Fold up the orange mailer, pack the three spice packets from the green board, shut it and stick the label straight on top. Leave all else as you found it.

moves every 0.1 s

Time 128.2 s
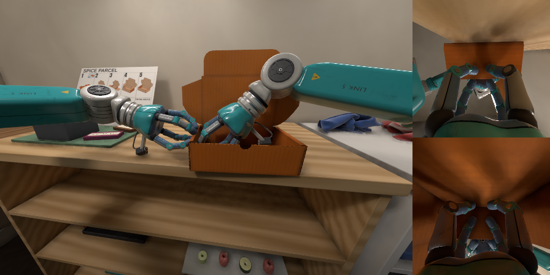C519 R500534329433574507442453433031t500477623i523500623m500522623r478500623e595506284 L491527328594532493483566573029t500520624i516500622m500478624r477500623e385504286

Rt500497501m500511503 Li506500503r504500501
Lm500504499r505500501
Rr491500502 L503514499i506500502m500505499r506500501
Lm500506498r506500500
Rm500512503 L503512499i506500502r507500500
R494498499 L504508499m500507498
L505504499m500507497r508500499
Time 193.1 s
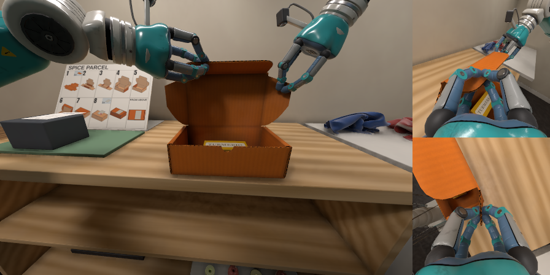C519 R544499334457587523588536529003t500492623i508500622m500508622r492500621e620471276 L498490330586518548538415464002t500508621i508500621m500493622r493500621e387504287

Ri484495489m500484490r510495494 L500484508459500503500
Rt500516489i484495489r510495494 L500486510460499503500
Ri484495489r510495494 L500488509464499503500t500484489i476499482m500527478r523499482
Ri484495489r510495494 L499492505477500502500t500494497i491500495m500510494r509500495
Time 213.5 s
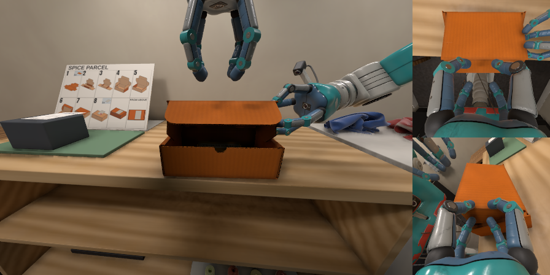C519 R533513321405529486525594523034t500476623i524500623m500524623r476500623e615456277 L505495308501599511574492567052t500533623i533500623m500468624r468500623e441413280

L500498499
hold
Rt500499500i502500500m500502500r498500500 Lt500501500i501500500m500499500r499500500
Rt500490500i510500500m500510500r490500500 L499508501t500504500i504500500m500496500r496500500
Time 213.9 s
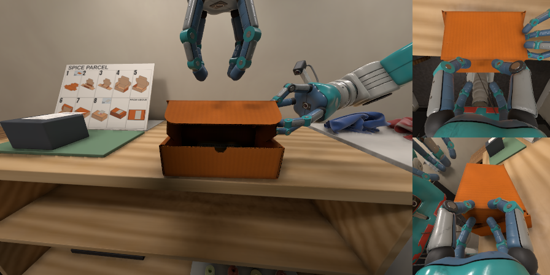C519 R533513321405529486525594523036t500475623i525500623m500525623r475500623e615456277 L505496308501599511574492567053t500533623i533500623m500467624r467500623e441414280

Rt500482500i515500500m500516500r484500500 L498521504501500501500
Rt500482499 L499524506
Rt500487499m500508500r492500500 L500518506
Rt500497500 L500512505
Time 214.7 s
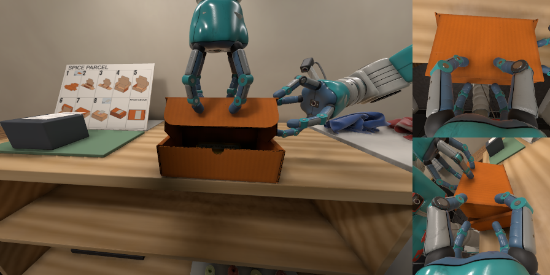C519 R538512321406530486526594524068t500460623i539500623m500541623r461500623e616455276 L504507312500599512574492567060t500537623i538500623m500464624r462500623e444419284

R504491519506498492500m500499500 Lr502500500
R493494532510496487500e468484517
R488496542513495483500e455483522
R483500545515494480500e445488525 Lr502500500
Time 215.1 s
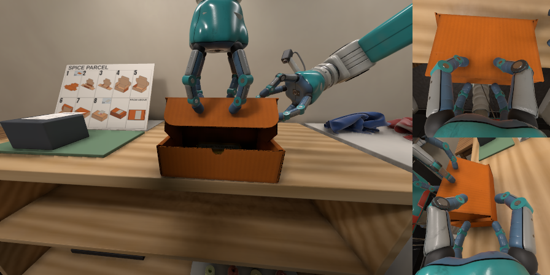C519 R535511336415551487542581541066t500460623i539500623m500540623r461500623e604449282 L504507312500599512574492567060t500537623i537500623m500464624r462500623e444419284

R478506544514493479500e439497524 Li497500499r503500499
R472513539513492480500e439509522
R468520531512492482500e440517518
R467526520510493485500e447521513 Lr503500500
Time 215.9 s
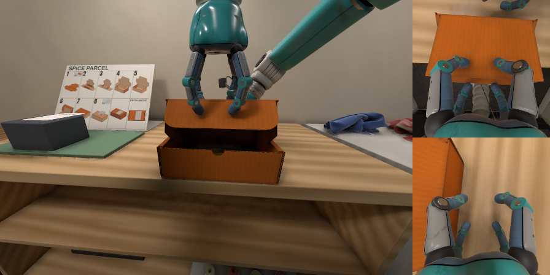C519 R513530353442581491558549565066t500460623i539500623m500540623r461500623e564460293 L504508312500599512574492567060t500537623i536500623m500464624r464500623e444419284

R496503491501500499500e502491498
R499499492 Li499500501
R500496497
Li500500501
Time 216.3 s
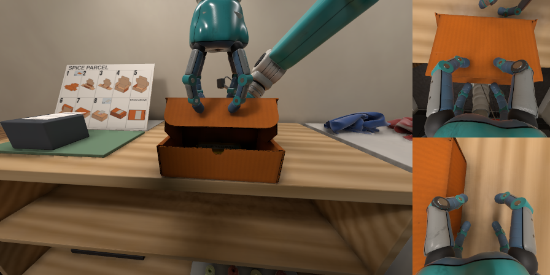C519 R512530350443582491558548565066t500460623i539500623m500540623r461500623e564457293 L504507312500599512574492567060t500537623i535500623m500464624r464500623e444419284

hold
Li501500500r501500500
R501499497500502500500 L498501499505502499500
R503499493500505500500 L497504499511505499500
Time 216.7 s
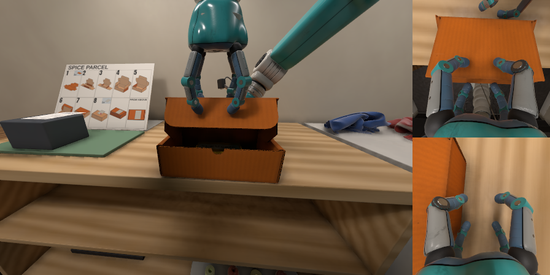C519 R513530350443581492560548564066t500460623i539500623m500540623r461500623e565456292 L504507312501599517575488565060t500537623i536500623m500464624r464500623e444418283

R503497493 L497506499513504499500
R502497497500502500500 L499509499512502499500r501500500
L499513500511500499500
L500515499509500499500r500500499e523494485
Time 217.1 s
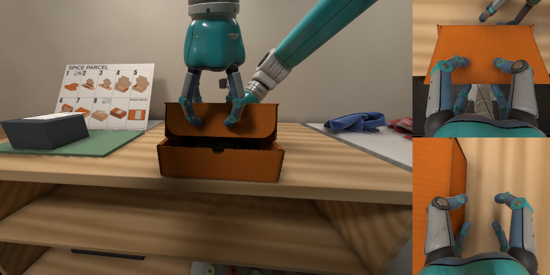C519 R514530349442581494562548562066t500460623i539500623m500540623r461500623e567453292 L503512312503594534577476559060t500537623i537500623m500463624r464500623e449413277

L500513497503500500500m500500499r500500499
L500511497497500500500r501500500
L499507498496500500500i498500500m500501499r501500500
hold
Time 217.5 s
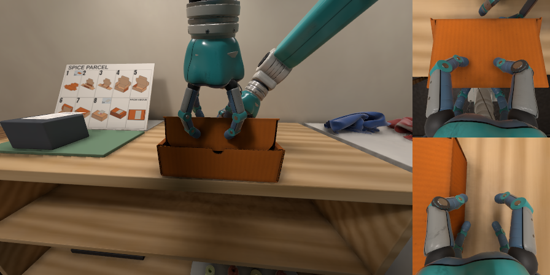C519 R514530349442581494562549562066t500460623i539500623m500540623r461500623e567453292 L503516311503595532577477559061t500537623i537500623m500462623r463500623e453414277

L500500499i498500500m500502500
Lr502500500
Li497500500m500503500
L500499499499499500500
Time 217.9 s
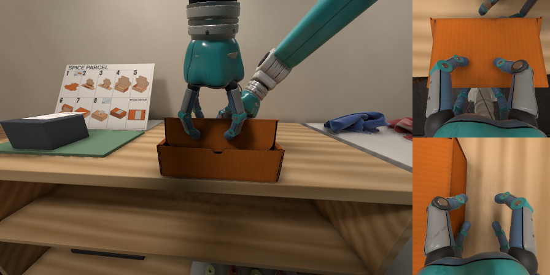C519 R514530349442581494562548562066t500460623i539500623m500540623r461500623e567453292 L503516311503595532577477559061t500537623i538500623m500462623r463500623e453414277

L500502499495499500500
Rr499500500 L500506498490500501500m500503500r502500500
L499509498487500501500i496500500
L500509499486500501500r502500500
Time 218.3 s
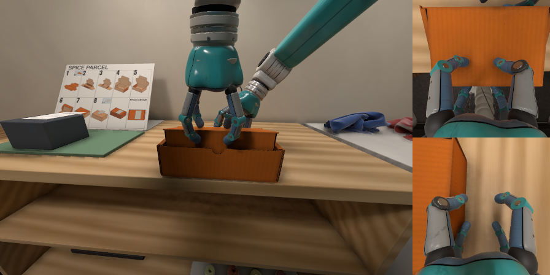C519 R514530349442581494562548562066t500460623i539500623m500540623r460500623e567453292 L503520310501598519577487562059t500537623i537500623m500464623r464500623e449419283

L501507504485500501500r501500500
L501504508484500501500i497500500
L501505507488500500500r501500500
L501506503m500502499
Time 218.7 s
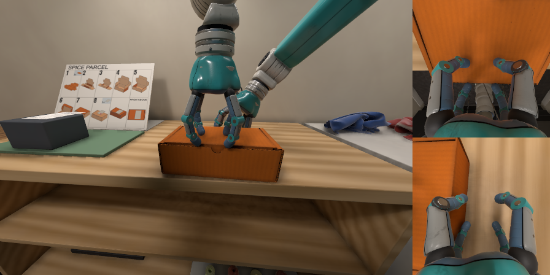C519 R514530349442581494562548562066t500460623i539500623m500540623r460500623e567453292 L503522312500600501577500563059t500536623i534500623m500464623r462500624e446429291

L501504500
L500502499i500500501m500499500
hold
Li501500501r502500500
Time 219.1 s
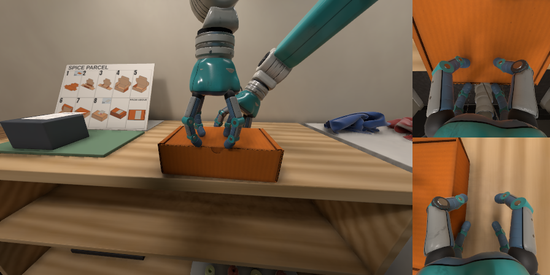C519 R514530349442581494561548562066t500460623i539500623m500540623r461500623e567453292 L503523312500600501577499563058t500537623i534500623m500465623r463500623e445429292

R499499499 L500500500i501500500
R501499504500502500500r498500500 L500491503r503500500
R503497510500503500500 L499479506t500496500i496500500m500503500r504500500
R509481510r499500500 L490468504500498500500t500495500i495500500m500505500r499500500
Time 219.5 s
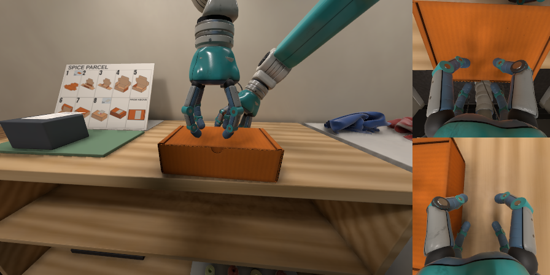C519 R515529352442581495563549561066t500460623i539500623m500540623r460500623e566454292 L503517314500600501577500564056t500535623i533500623m500465623r465500623e444428291

R515464507501501501500t500503500i496500500m500496500r503500500 L479464500500495500500t500492500i492500500m500508500r498500500
R526462506505505508500t500512500i488500500m500488500r512500500 L474468499500488500500t500487500i488500500m500512500
R537472506508510517500t500512500i488500500m500488500 L473475502500481500500t500487500i488500500m500512500e478482488
R545477508510513523500t500512500i487500500m500487500r512500500 L477483505499478500500t500493500i497500500m500507500r502500500e483486489
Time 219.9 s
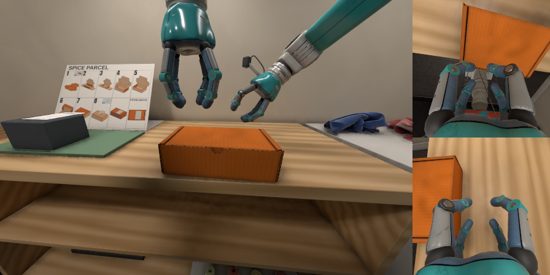C519 R527515355429570508560554559045t500471623i529500624m500530623r469500623e579446289 L492505315500600501562500579030t500521623i522500624m500477623r463500623e434421287

R547475509512515525500t500505500i494500500m500494500r511500500 L478486505499476500500t500493497i489500496m500510496r516500497
R546475508512515525500t500505500i494500500m500494500r505500500 L478488505500476500500t500497500i497500500m500502500r502500500
R547474508511514526500t500504500m500495500r505500500 L479487505500476500500i497500500m500503500r507500500
R545476508511513525500t500507498i489500496m500489496r509500497 L479488505500476500500t500500501m500501502r510500501
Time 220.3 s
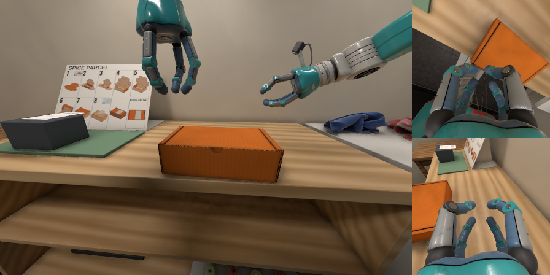C519 R547503360413535535549566557031t500478623i522500624m500522623r477500623e608451280 L482500317500600500529500596022t500517623i518500623m500482623r471500623e427416283

R540479507510511522500t500502500i498500500m500498500r502500500 L480489505500477500500
R524486504506507514500 L486492503500485500500t500496498i494500498m500505498r505500498
R509494501t500498501i503500501r498500501 Lt500487493i482500490m500518490r514500492
Lt500501500i501500500m500499500r503500500
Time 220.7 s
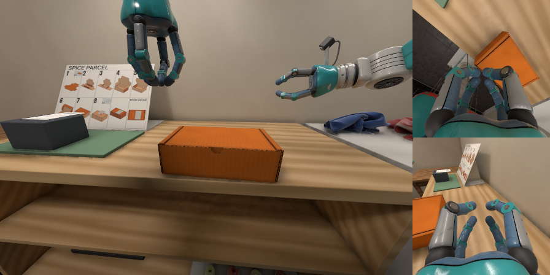C519 R556499362412517544543569558028t500479623i520500623m500521623r479500623e619458275 L478498319500600500512500599005t500510619i508500618m500492619r485500619e424414280

Li506500503
Lr497500504
B500500504
Lt500501501 B500500511
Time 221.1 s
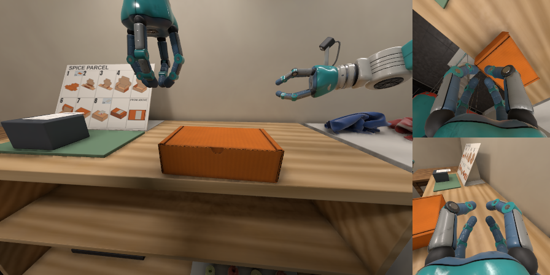C519 R556499362412518544543570558029t500479623i521500623m500521623r479500623e619458274 L478498319499600500512500599020t500517623i517500623m500483623r483500623e424414280

B500500522
R499498499 B500501532
R498498500 L499498499 B500502539
L499499500 B500503546
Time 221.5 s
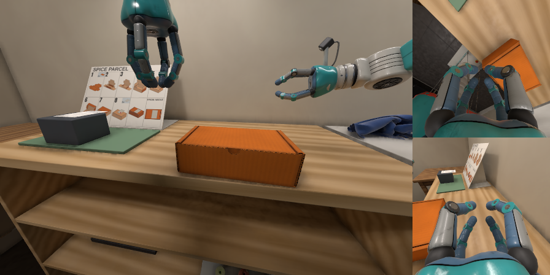C519 R556499363412518544543569558029t500479623i521500623m500521623r479500623e619458273 L478498319499600500512500599021t500517623i517500623m500483623r483500623e425414282

B500505554
R499498500 B500507560
L499498499 B500509563
B500511568
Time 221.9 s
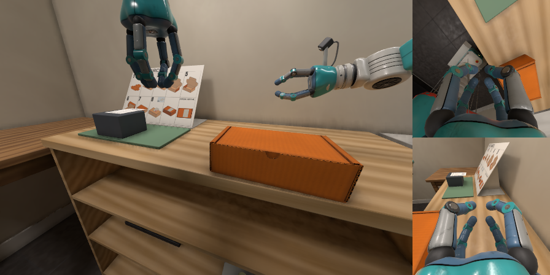C519 R555499363412518544543569558029t500479623i521500623m500521623r479500623e619458272 L477498319499600500512500599021t500517623i517500623m500483623r483500623e425414282

R499499499 B501514572
B501516576
R499498500 L499499500 B502519577
B503522578
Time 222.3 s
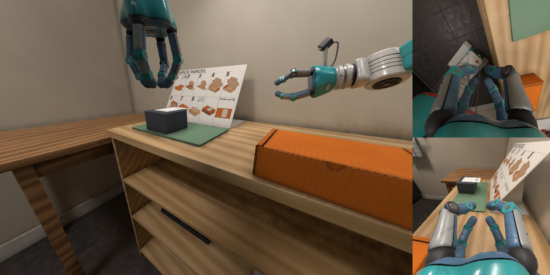C519 R555499363412517544543569558029t500479623i521500623m500521623r479500623e620458271 L477498319499600500512500599021t500517623i517500623m500483623r483500623e426414283

B504524576
B504527570
B503530566
B503533561
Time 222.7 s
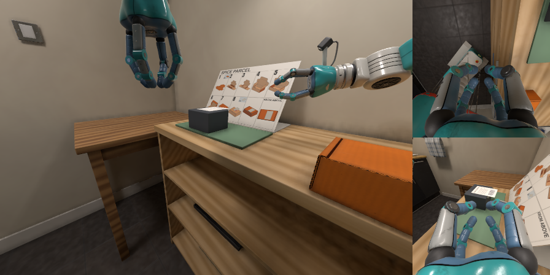C519 R555499363412518544543569558029t500479623i521500623m500521623r479500623e619458272 L477498319500600500512500599021t500517623i517500623m500483623r483500623e425414282

B503535559
B504538552
B503541540
R501499499 B502543529
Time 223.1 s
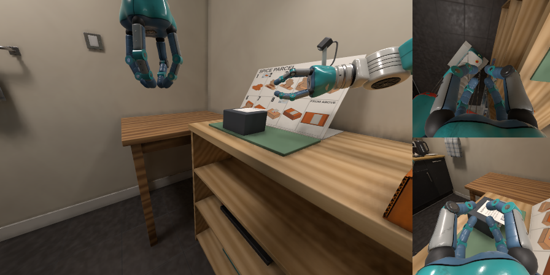C520 R555499363412518544543570558029t500479623i521500623m500521623r479500623e619458273 L477499319500600500512500599021t500517623i517500623m500483623r483500623e424414280

B501545525
B501547522
R500498499 B500548516
B500549504
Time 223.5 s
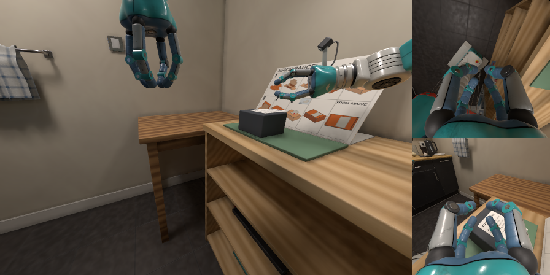C520 R555499362412518544543570558029t500479623i521500623m500521623r479500623e618458274 L477499319500600500512500599021t500517623i517500623m500483623r483500623e424414280

L502498498 B499550500
hold
hold
hold
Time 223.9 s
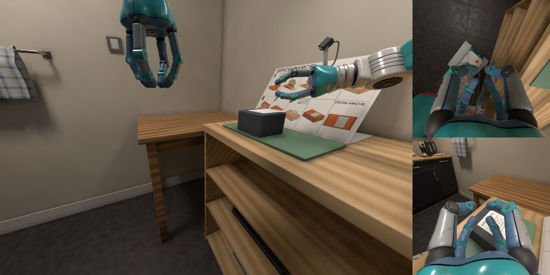C519 R555499362412518544543569558029t500479623i521500623m500521623r479500623e618458275 L477498318499600500512500599021t500517623i517500623m500483623r483500623e423414280

R500499500
hold
hold
hold
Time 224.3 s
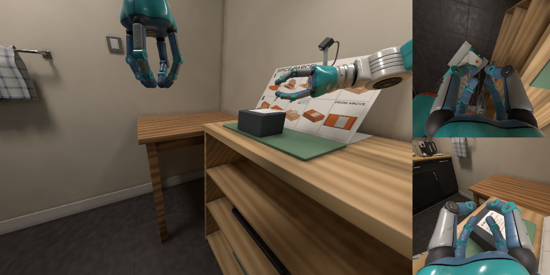C519 R555499362412518544543569558029t500479623i521500623m500521623r479500623e618458275 L477498319499600500512500599021t500517623i517500623m500483623r483500623e424414280

hold
R513502500500504500500 B500500500
R526505502500508500500
R531506502500509500500
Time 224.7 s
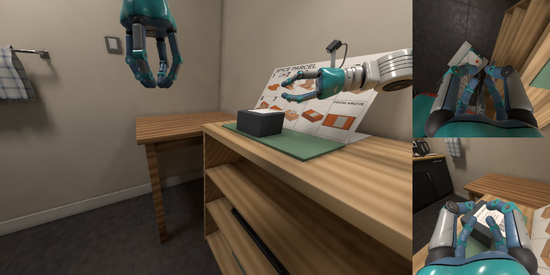C519 R562501363415518550547570554029t500479623i521500623m500521623r479500623e621459272 L477498319499600500512500599021t500517623i517500623m500483623r483500623e423414280

R527507504500508500500 L498499499
R528506502500509500500
R531509502500510500500 L502498499
R525516505500510500500 L502499500
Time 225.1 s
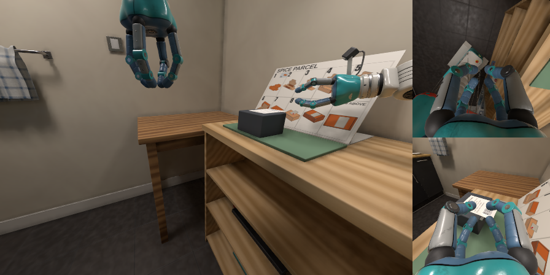C519 R576505366423518562554570547029t500479623i521500623m500521623r479500623e626461269 L477498319499600500512500599021t500517623i517500623m500483623r483500623e423414280

R516521508500510500500
R508526508500509500500
R503526507501508500500
R501516505
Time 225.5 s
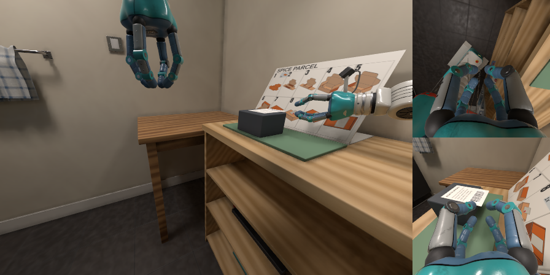C519 R579516369431517571559570540029t500479623i521500623m500521623r479500623e627469269 L477498319499600500512500599021t500517623i517500623m500483623r483500623e424414280

hold
hold
hold
R493499506t500501500i499500500m500498499r501500500
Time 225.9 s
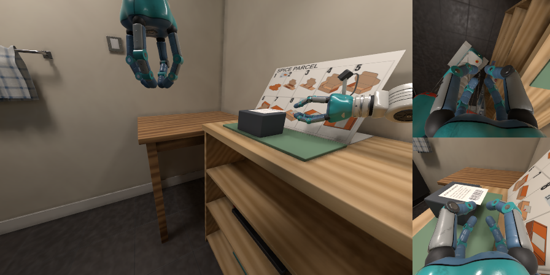C519 R579517370432517571559570540029t500479623i521500623m500521623r479500623e626471270 L477498319499600500512500599021t500517623i517500623m500483623r483500623e424414280

R486501513t500504498i494500498m500493497r506500498
R484501514t500503500i498500500m500498500r502500500
R486500510500501500500t500503499i497500499m500496499r503500499
R490499507t500501501i500500501m500500501r500500501
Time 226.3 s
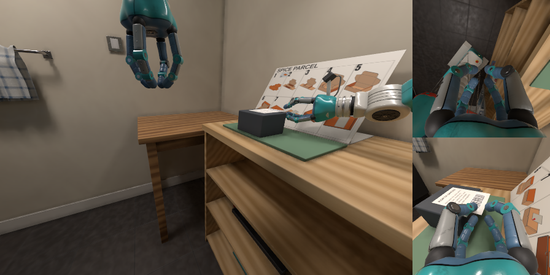C519 R572518375432517571559570540021t500482622i518500622m500517622r482500622e621473274 L477498319499600500512500599021t500517623i517500623m500483623r483500623e424414280

R494500504t500501499i497500499m500497499r503500499 L500498499
R497500502t500505498i492500497m500492497r508500497
Rt500501500i499500500m500499500r501500500
Rt500503499i496500498m500496498r504500498
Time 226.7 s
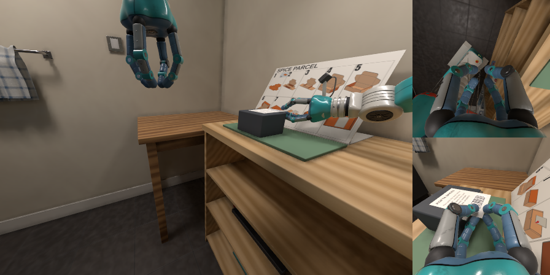C519 R571518377432517571560570540015t500485622i514500621m500513621r486500621e620474276 L477498319499600500512500599021t500517623i517500623m500483623r483500623e424414280

Rt500499502i501500502m500501502r499500502
Rt500502501i499500502m500500502r501500502
Rt500500501i501500502m500502502r499500502
Rt500503498i496500498m500496498r504500498
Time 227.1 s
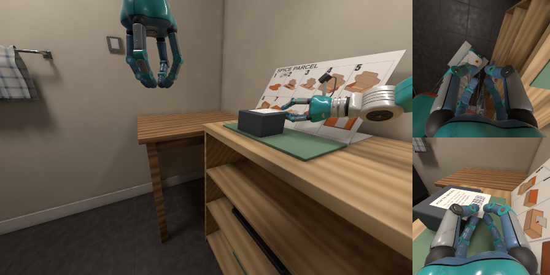C519 R571518377432517571560570540014t500486623i514500623m500513623r486500623e620474276 L477498319499600500512500599021t500517623i517500623m500483623r483500623e424414280

Rt500501500i499500500m500499500r501500500
R498498498t500503499i495500498m500495498r505500498
R495498497t500500501i500500501m500500501r501500501
Rt500503501i497500501m500497501r503500501
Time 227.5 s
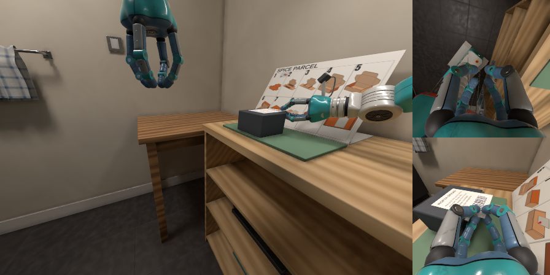C519 R570518376432517571560570540009t500488622i511500622m500511622r490500622e620474275 L477498319499600500512500599021t500517623i517500623m500483623r483500623e424414280

hold
Rt500504501i496500501m500496501r504500501
Rt500505500i495500500m500495500r505500500
Rt500505500i498500500m500494500r506500500
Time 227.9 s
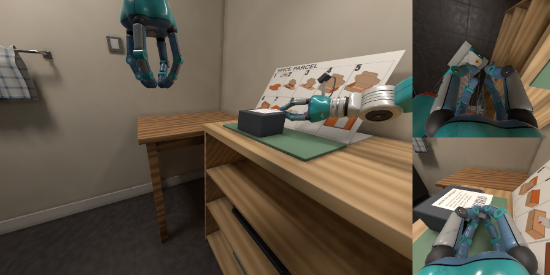C519 R570518376432517571560570540003t500492624i508500624m500508624r492500624e620474275 L477498319499600500512500599021t500517623i517500623m500483623r483500623e424414280

Rt500503499i496500498m500496498r504500498
Rt500506496i490500494m500490494r510500494
Rt500510493i485500490m500485489r515500489
Rt500510493i484500490m500484489r516500489
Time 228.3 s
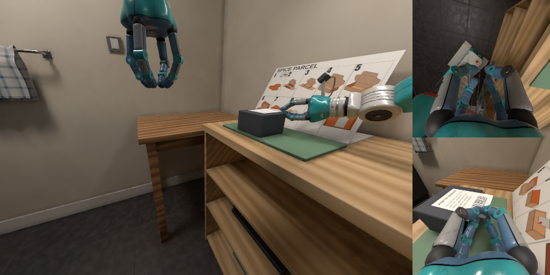C519 R570518376432517571560570540000t500493623i507500623m500507623r493500623e620474275 L477498319499600500512500599021t500517623i517500623m500483623r483500623e424414280

Ri485500491m500485490r515500491
Rr514500491
R501495499
R503491500
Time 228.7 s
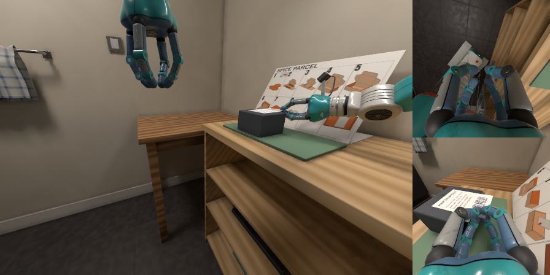C519 R570517376432517571560570540000t500493622i507500623m500506623r493500623e620473275 L477498319499600500512500599021t500517623i517500623m500483623r483500623e424414280

R505486501
R508481502500500500500t500506497i490500495m500490495r510500495
R509477503i490500494m500489494r510500494
R510476504m500490494
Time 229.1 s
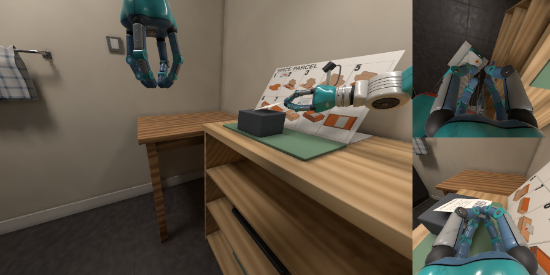C519 R573509378432517571560570540001t500493623i507500623m500507623r493500623e620469275 L477498319499600500512500599021t500517623i517500623m500483623r483500623e424414280

R507485503i490500494r510500494
hold
R500498499
hold
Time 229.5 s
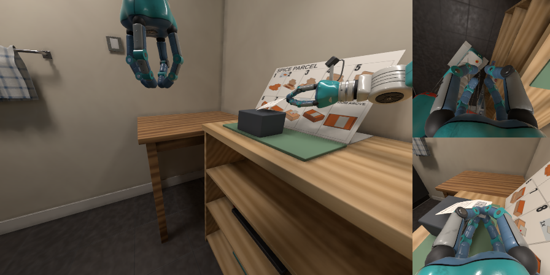C519 R575507378432517571560570540001t500493623i507500623m500507623r493500623e620466275 L477498319499600500512500599021t500517623i517500623m500483623r483500623e424414280

hold
hold
R496481494500497500500
R490467487500494500500
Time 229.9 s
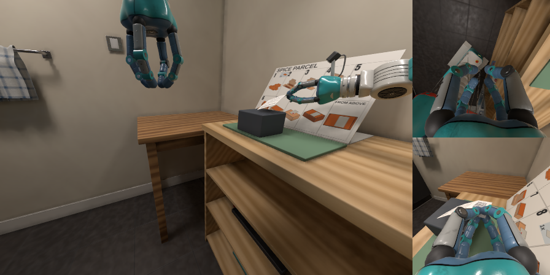C519 R573502377430517569558570542001t500493623i507500623m500507623r493500623e620464274 L477498319499600500512500599021t500517623i517500623m500483623r483500623e424414280

R482474476500488500500t500507496i489500494m500489493
R475491466500483500500
R472499463500481500500
R471500461500480500500t500508495i488500493m500487492r512500493
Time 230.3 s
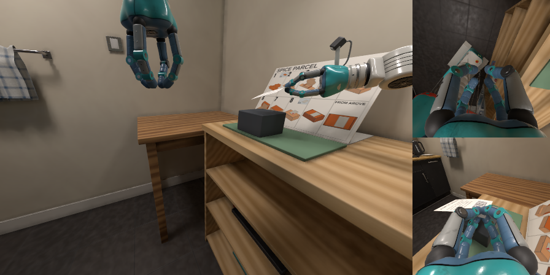C519 R562499362415518550546570555000t500493623i507500623m500507623r493500623e622458271 L477499319499600500512500599021t500517623i517500623m500483623r483500623e424414280

R471499461500480500500t500507496i489500494m500489493r510500494
R471500462500481500500t500506497i490500495m500489494r510500495
R470501462500481501500
R470501462500480501500
